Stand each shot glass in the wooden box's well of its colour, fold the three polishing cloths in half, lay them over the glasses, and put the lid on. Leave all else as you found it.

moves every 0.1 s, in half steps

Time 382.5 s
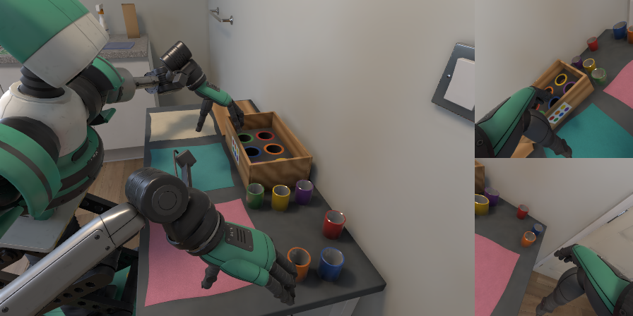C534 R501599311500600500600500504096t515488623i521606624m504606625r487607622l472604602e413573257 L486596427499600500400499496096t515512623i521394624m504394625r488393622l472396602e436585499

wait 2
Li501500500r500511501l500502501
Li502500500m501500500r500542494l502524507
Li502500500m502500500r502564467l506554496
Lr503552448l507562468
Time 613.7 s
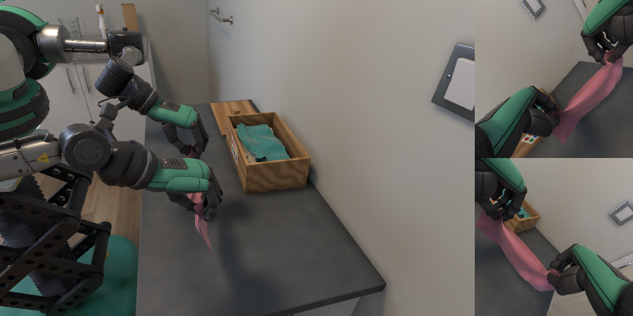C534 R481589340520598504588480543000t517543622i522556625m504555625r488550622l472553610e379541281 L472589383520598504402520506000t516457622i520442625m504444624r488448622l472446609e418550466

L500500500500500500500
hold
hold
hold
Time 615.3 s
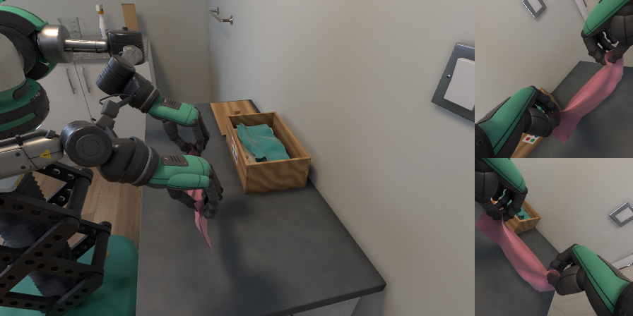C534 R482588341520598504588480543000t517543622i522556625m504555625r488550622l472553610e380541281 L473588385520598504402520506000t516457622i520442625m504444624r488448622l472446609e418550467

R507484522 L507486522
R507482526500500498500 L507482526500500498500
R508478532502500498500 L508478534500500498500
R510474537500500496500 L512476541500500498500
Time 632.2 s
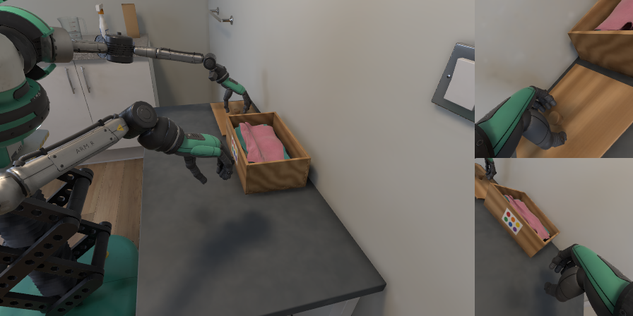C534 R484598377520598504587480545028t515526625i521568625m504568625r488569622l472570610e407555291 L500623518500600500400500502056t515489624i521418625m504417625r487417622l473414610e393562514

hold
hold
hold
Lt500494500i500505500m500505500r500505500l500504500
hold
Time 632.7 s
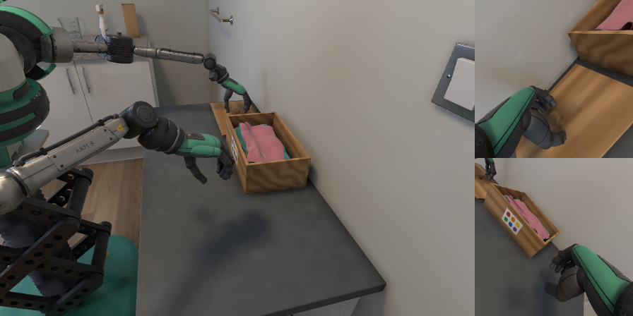C534 R484598377520598504587480545028t515526625i521568625m504568625r488569622l472570610e407555291 L500623518500600500400500502052t515486624i521420625m504420625r487419622l473417610e394562514

Lt500494500i500505500m500505500r500505500
Lt500496500i500505500m500505500r500505500l500503500
Lt500496500i500505500m500505500r500505500l500503500
Lt500496500i500505500m500505500r500505500l500503500
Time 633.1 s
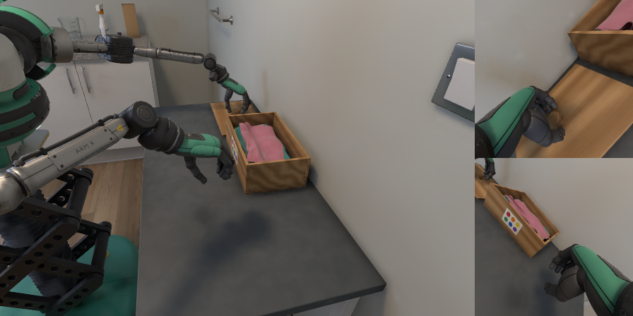C534 R484598377520598504587480545028t515526625i521568625m504568625r488569622l472570610e407555291 L500623518500600500400500502040t515481624i521426625m504426625r487425622l473421610e394562514

Lt500496500i500505500m500505500r500505500l500503500
Lt500496500i500504500m500505500r500505500l500503500
Lt500496500i500504500m500505500r500505500l500503500
Lt500496500i500504500m500505500r500505500l500504500
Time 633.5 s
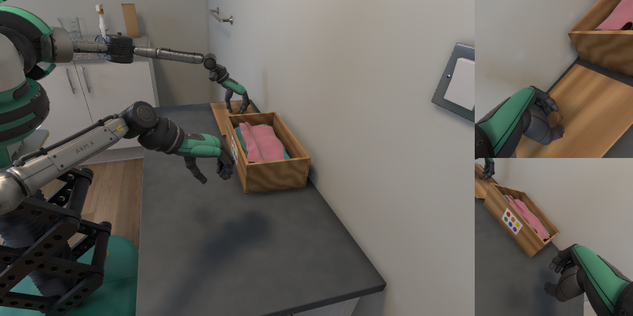C534 R484598377520598504587480545028t515526625i521568625m504568625r488569622l472570610e407555291 L500623518500600500400500502030t515476625i521431625m504431625r488432622l473424610e394562514

Lt500496500i500504500m500505500r500505500
Lt500495500i500505500m500499500r500505500l500504500
Lt499495500i500505500r500505500l500504500
Lt499495500i501500500r500505500l500504500
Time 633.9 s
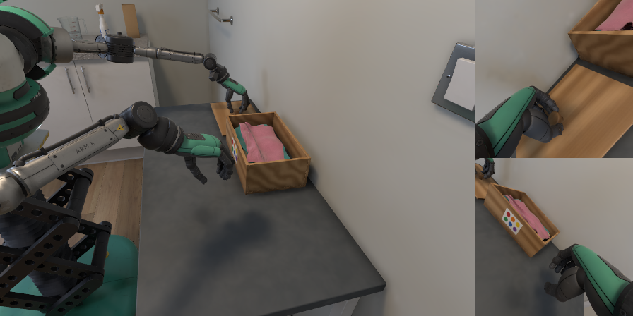C534 R484598377520598504587480545028t515526625i521568625m504568625r488569622l472570610e407555291 L500623518500600500400500502024t515472625i521435626m504431626r488438622l472429610e394562514

Lt500495498i500503499m500503499r500502500l500507500
Lt502485495i500509497m500507498r500501500l500507500
Lt503476491i499515495m500509497
Lt503474490i499516495m500509497
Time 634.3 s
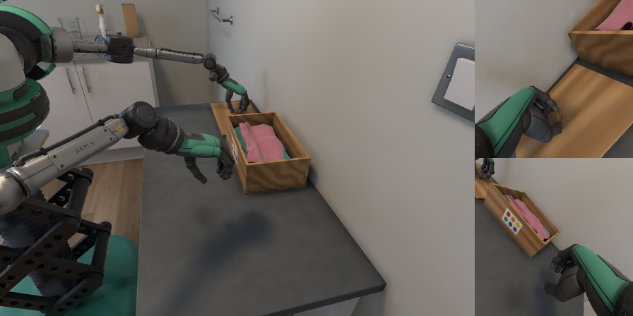C534 R484598377520598504587480545028t515526625i521568625m504568625r488569622l472570610e407555291 L500623518500600500400500502020t516470624i522436625m504432625r487439622l472436610e394562514

Lm500509497l500501500
Lt501476491l500501500
Lm501511497
Li499512496
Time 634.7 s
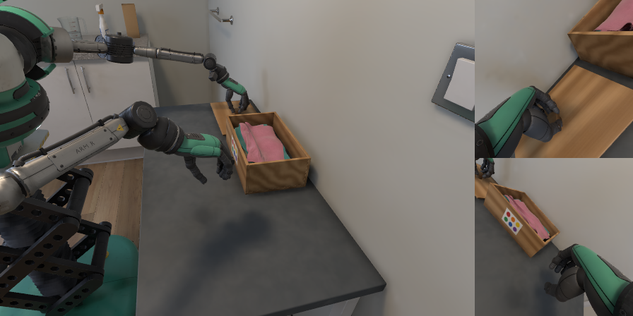C534 R484598377520598504587480545028t515526625i521568625m504568625r488569622l472570610e407555291 L500623518500600500400500502015t517466623i521440624m503432625r488439622l472437610e394562514

Lt500478491i499511496m501513496r500502500l500501500
Lt499486494i500506498m500510497r501504498l500503500
Lt500488495r500504499
Lt500488495i499509497m500504499r500503499l500503500
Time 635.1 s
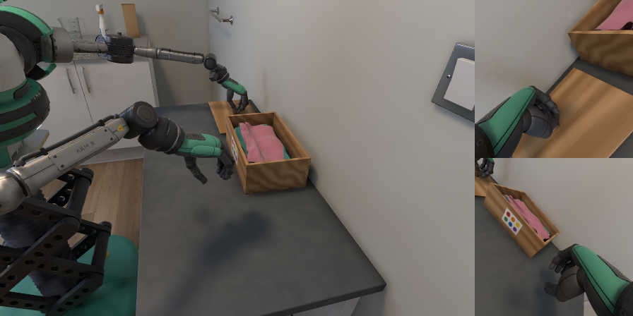C534 R484599377520598504587480545028t515526625i521568625m504568625r488569622l472570610e408555291 L500623518500600500400500502000t518453619i521444623m504442623r488442621l472440610e394562514

Lt500491496i499508497r500501500l500502500
Lt500491496r500501500l500502500
Lt500490496i500510498m500503500l500502500
Lt500494497i500506498m500500501r500498500l500499500
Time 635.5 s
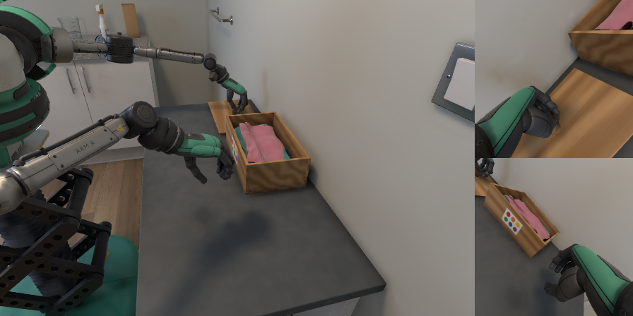C534 R484598377520598504587480545028t515526625i521568625m504568625r488569622l472570610e408555291 L500623518500600500400500502000t517453620i521444624m504444623r488444621l472443610e394562514

L498498496t499511503i500492501m500490502r500489502l498487502
L498498492t498532505i500482502m500477502r500476502l499476501
L500498492t499534504i500476502m500474501r500479501l500475500
L500500494t499528501i500477500l501485499
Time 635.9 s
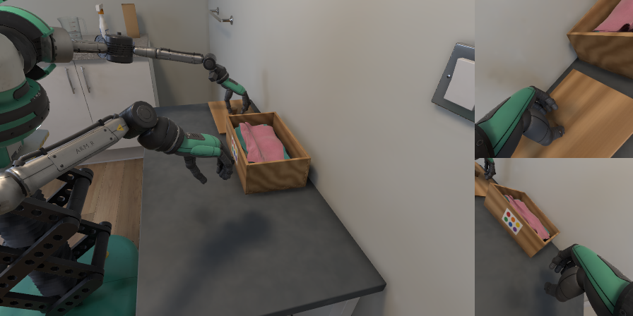C534 R484598377520598504587480545028t515526625i521568625m504568625r488569622l472570610e407555291 L500623517500600500400500502045t516483625i521425626m504420625r488421623l471418611e393562514

L500500496t500514500m500491500r500490499l502491498
hold
Lt500502500i500498500
Lm500499500
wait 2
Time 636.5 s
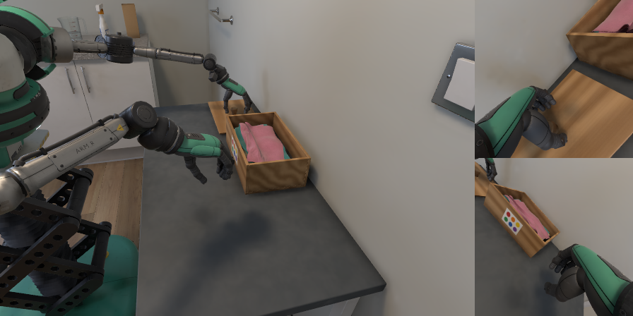C534 R484598377520598504587480545028t515526625i521568625m504568625r488569622l472570610e407555291 L500623517500600500400500502062t515492624i521414625m504414625r488414622l472412609e393562514

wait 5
L498498502
L498498504
L496500508500500498500
L493500512
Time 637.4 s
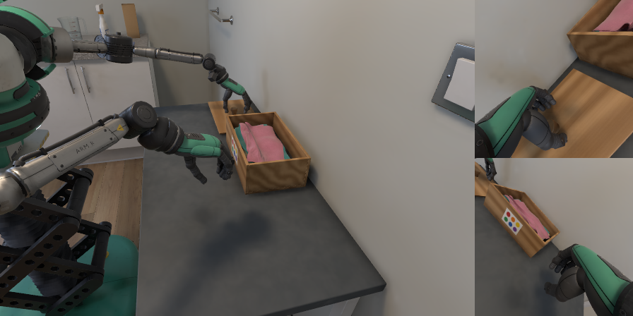C534 R484598377520598504587480545028t515526625i521568625m504568625r488569622l472570610e407555291 L500623518500600500400500502062t515492624i521414625m504414625r488414622l473412609e393562515

L491500516500500496500
L491500518
L491500516500500498500
L493500512500500498500
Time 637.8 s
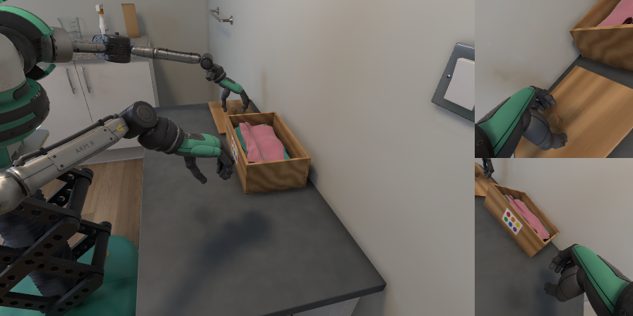C534 R484598377520598504587480545028t515526625i521568625m504568625r488569622l472570610e407555291 L498623521502600500400502502062t515492624i521414625m504414625r488414622l473412609e390562517

L496500508
L496500506500500498500
L498500504
hold
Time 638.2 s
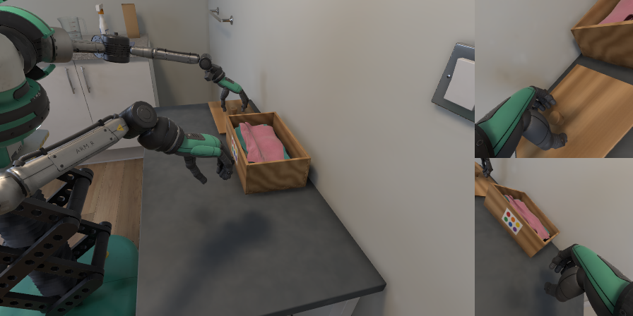C534 R484598377520598504587480545028t515526625i521568625m504568625r488569622l472570610e407555291 L497624522503600500400503502062t515492624i521414625m504414625r488414622l473412609e389562518

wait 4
Lt500503501i500497501m500499500r500501500
Lt500509501i501490501m501494500r500516496l501507501
Lt500515500i502487501m502486501r501539478l504530496
Lt500516498i503484498m502482500r502542458l507549474
